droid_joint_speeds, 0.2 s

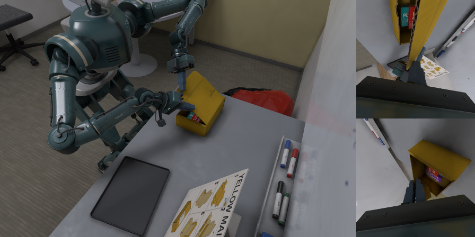R joints 54 49 -60 121 47 -44 -39, 505 -67 871, 62 62 -48, -59 -2 -80, 4. L joints 110 34 -105 121 64 -39 3, 448 -35 928, 45 -62 -65, 82 -1 58, 0. Torso joints 258. Base. Camera 773 -712 1531, -31 62 -72, 88 47 3

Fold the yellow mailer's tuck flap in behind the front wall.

[-0.01, 0.00, 0.00, -0.01, -0.01, 0.01, 0.00, 1.00, -0.27, 0.01, -0.06, 0.14, -0.54, -0.04, 0.32, 1.00, 0.006, 0.000, 0.000, 0.00]
